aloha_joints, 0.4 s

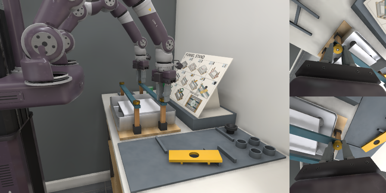R joints -14 30 30 83 0 37 164, 475 -89 162, 0 0 -100, 50 -87 0, 29. L joints 13 30 29 86 0 35 -164, 473 282 163, 1 0 -100, 48 -87 0, 29. Torso joints 793. Base. Camera 192 -804 406, 26 92 -30, 96 -27 -1
[0.223, 0.520, 0.502, 1.497, 0.002, 0.610, -2.861, 0.31, -0.239, 0.523, 0.526, 1.450, -0.002, 0.639, 2.857, 0.31, 0.793, 0.000, 0.000, 0.000]

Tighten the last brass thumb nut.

[0.224, 0.520, 0.502, 1.497, 0.002, 0.611, -2.861, 0.49, -0.238, 0.524, 0.525, 1.449, -0.002, 0.641, 2.855, 0.49, 0.793, 0.000, 0.000, 0.000]
